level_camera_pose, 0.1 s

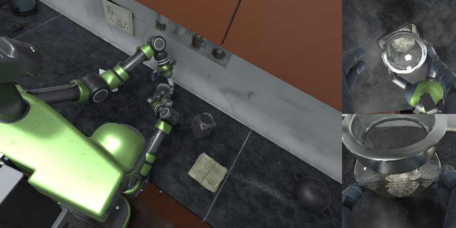R 101 1023 777, 18 61 77, 98 -1 -22, 85, tips 0 -51 145, 12 52 146, -12 51 146. L 98 918 808, 4 100 2, 71 -2 -71, 108, tips 0 63 146, 12 -62 147, -12 -62 147. Camera 1942, 13 82 56, 99 -15 0
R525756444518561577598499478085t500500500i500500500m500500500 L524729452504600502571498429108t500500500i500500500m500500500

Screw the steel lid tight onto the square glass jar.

R525753444518561577598499478070t500539494i500472497m500472498 L516725455517598507579490439109
